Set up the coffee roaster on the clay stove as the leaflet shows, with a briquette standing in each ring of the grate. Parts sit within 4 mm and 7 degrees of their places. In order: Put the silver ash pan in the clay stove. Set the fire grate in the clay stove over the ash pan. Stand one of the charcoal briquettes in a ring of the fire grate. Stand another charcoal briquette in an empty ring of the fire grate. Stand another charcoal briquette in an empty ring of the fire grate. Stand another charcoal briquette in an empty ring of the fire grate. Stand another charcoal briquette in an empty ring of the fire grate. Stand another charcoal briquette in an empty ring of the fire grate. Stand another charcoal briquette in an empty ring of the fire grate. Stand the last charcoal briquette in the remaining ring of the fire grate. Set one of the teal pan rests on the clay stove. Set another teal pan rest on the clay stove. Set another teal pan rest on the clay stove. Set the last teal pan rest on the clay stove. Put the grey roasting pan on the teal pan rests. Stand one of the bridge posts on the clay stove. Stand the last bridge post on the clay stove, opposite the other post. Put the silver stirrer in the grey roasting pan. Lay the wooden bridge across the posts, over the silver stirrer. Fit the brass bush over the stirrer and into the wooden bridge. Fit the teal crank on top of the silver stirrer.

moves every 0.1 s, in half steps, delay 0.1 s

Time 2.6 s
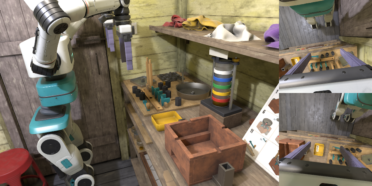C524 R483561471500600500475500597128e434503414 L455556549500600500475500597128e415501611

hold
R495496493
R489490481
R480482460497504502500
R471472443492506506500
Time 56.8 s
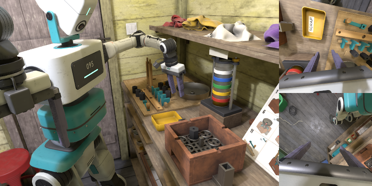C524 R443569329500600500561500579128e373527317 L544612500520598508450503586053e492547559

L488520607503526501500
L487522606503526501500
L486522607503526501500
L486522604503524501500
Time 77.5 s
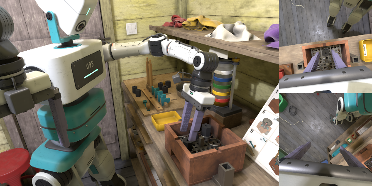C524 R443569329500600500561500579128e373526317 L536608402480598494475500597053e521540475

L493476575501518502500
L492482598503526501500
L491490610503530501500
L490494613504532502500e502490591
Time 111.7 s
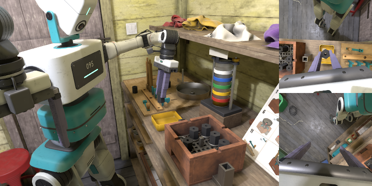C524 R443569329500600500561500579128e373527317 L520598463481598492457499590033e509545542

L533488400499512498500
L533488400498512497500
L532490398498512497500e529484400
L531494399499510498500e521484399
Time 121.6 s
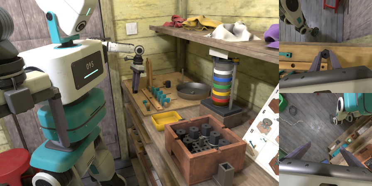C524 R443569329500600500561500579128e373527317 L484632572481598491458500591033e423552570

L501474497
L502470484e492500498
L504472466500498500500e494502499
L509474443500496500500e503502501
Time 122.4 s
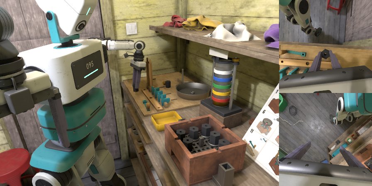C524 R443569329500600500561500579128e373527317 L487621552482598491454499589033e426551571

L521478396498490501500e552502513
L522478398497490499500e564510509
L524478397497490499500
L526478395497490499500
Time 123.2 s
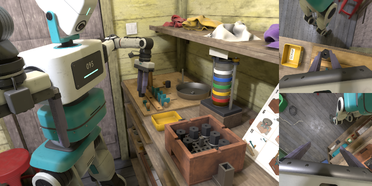C524 R443569329500600500561500579128e373527317 L497612510483598490442499582033e458551573

L532480398499488498500
L535482399499488498500
L535482399497486499500e605488441
L536480400497486499500e596480432
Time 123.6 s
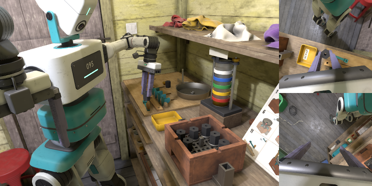C524 R443569329500600500561500579128e373527317 L503608488485598488436499577033e483550564

L537480402499486498500e590484426
L539482401499486498500e583488419
L541484400499484498500e573486419
L543484403499484498500e562482417
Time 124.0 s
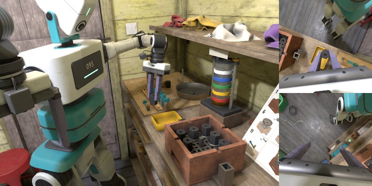C524 R443569329500600500561500579128e373527317 L513603463486598486427499568033e508545543

L543482403499484498500
L544482402499484498500
L546486404499482498500
L547488405498480497500
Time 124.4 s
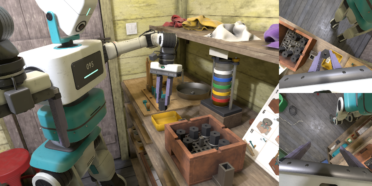C524 R443569329500600500561500579128e373527317 L521600445488598485420499560033e517543528

L546488404498480497500
L547490402499480498500
L544494402497480499500
L541498400496480498500
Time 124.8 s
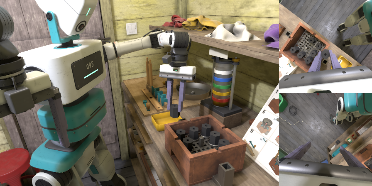C524 R443569329500600500561500579128e373527317 L532597421491598483411499546033e523540503

L536504400498480497500e501494405
L531514399499480498500e494500402
L524524401497482499500e488506404
L517536418497486499500
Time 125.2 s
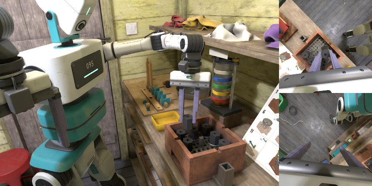C524 R443569329500600500561500579128e373527317 L538599399493598481405500532033e522540480

L509542438497490499500
L505540465499494498500
L503534483
L501522494
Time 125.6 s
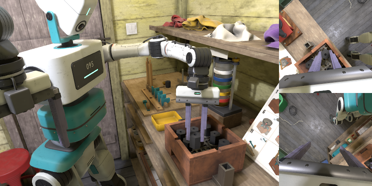C524 R443569329500600500561500579128e373527317 L540607387495598480403500526033e520545471

L502512499
hold
hold
hold
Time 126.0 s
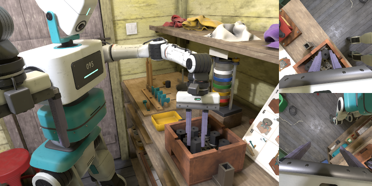C524 R443569329500600500561500579128e373527317 L540610386495598480403500526033e520546471

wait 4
L501508502498498501500
L501516502
L501524502
L500528500
L500528500
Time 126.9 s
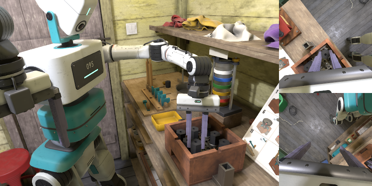C524 R443569329500600500561500579128e373527317 L541613387495598479403500525033e520548472

L500526500
L500520500
L500516500
L500512500
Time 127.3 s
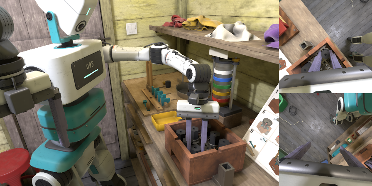C524 R443569329500600500561500579128e373527317 L541619387495598479403500525033e520551472

L500508500
hold
hold
L500502500498500501510
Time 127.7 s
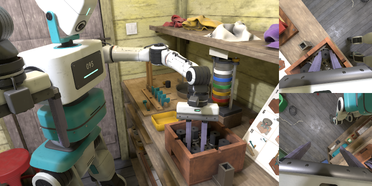C524 R443569329500600500561500579128e373527317 L540620387495598479403500525033e520551472

L500498500498498501506
L500484500
L500466500500500500500
L500450500e499466498
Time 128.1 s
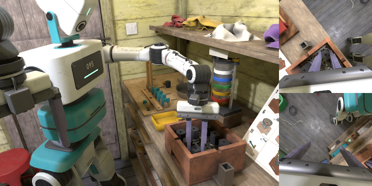C524 R443569329500600500561500579128e373527317 L541618387495598479403500524036e521551472

L499444506500500500514
L503450522502500499500
L508462543503500501500
L512472571506498501500
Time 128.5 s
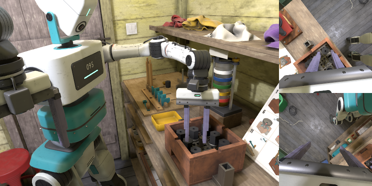C524 R443569329500600500561500579128e373527317 L541606392495598480403500525053e521543477

L511478594507496500500
L510484607512496499500
L507490614512496499500e505480581
L505496613514494500500
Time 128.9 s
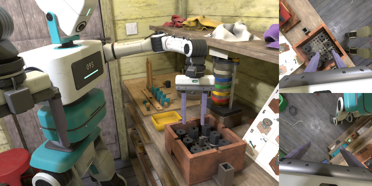C524 R443569329500600500561500579128e373527317 L543602410496599485402500522053e523541490

L501500615516494502500
L500504616517494500500
L498508615517494500500
L496510614517494500500
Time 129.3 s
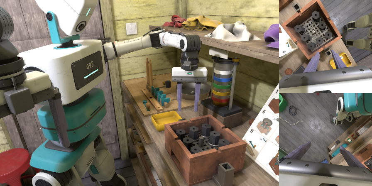C524 R443569329500600500561500579128e373527317 L543603439497600497401498517053e522539512

L494510615517494500500e481496568
L494512615519494499500e477494566
L493514614519494499500e475500563
L493516614519492499500e472506562
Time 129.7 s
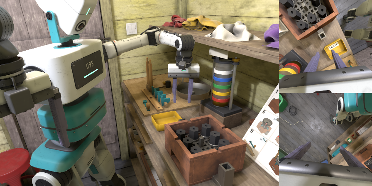C524 R443569329500600500561500579128e373527317 L542605464498599510401497512053e517539528

L495514613519492499500e470504559
L493516614517494500500
L493516614517494500500
L495516613519494499500
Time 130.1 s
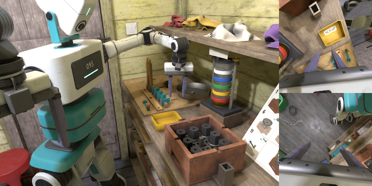C524 R443569329500600500561500579128e373527317 L541609489498598522400496506053e509541541

L495516613519494499500
L495516613517494500500
L496516612516496499500
L497516613516496499500e453510544
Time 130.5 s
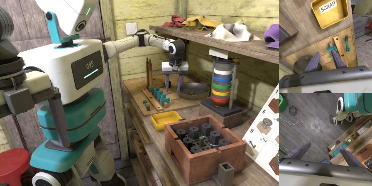C524 R443569329500600500561500579128e373527317 L540612510497595532400496502053e502544550

L499514612516496499500e454506539
L502512613516494499500
L502512613513496498500
L502512613513496498500
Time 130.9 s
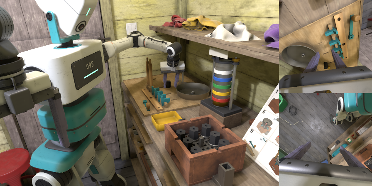C524 R443569329500600500561500579128e373527317 L539615535497590543400497498053e491546559

L503512611513496498500
L506512612513496498500
L508510611513498498500
L508510611513498498500
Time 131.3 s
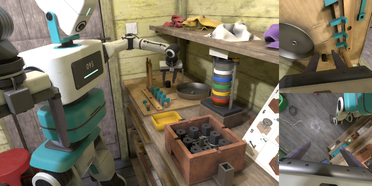C524 R443569329500600500561500579128e373527317 L540618560496586551400498495053e481550565

L511510609511498498500
L510510597509498499500
L510508578508498497500
L508508555
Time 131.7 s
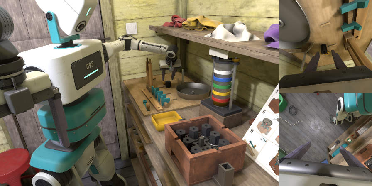C524 R443569329500600500561500579128e373527317 L542620584496582557400500493053e475552568

L508506536504500499500
L505506518
L503504508
hold
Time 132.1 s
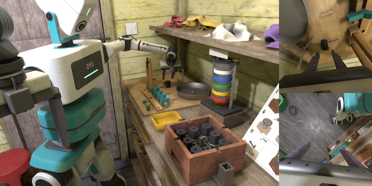C524 R443569329500600500561500579128e373527317 L543622589496581558400500493053e475552568

L500500500
hold
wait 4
L500514500
L499526503
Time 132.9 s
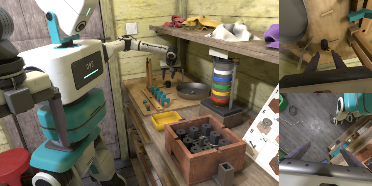C524 R443569329500600500561500579128e373527317 L543622589496581559400500493053e475552568

L499528503
L500526500
L499520498
L500514500
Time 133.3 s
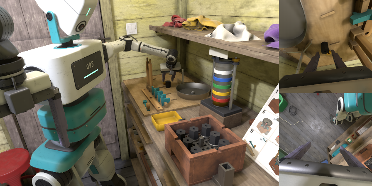C524 R443569329500600500561500579128e373527317 L543628590496581559400500493053e476552568

L500508500
L500504500
hold
L500500500500500500469
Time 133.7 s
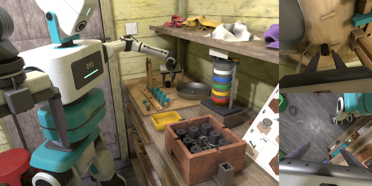C524 R443569329500600500561500579128e373527317 L543629590496581559400500493053e477552568

hold
hold
hold
hold
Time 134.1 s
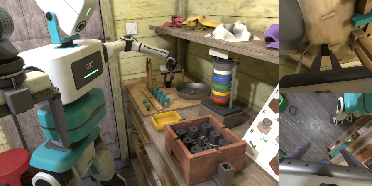C524 R443569329500600500561500579128e373527317 L543629590496581559400500493033e477552568

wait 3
L500486500
L501474497
L500468483500506500500
L500468464500514500500
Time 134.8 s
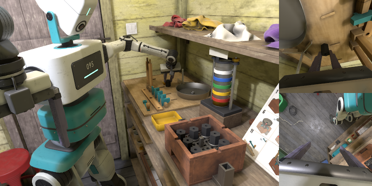C524 R443569329500600500561500579128e373527317 L543626589496581558400500493033e475552568

L500466440500522500500
L502466418501530502500
L505468407501534502500
L505470400498536501500
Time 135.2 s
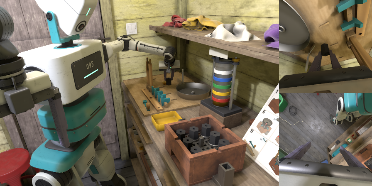C524 R443569329500600500561500579128e373527317 L544618574508581559401500513033e473552569

L507472396498536501500
L507474396500536500500
L507476393500536500500
L507474393498536501500e536488485
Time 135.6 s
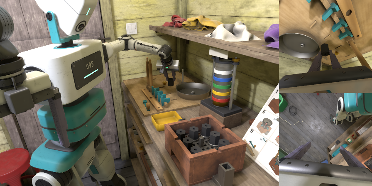C524 R443569329500600500561500579128e373527317 L545612552524581554408500539033e477551567

Re498496501 L507476393499538503500e540482480
L510478394500538500500e544480475
L510478394500536500500
L509478392498536501500
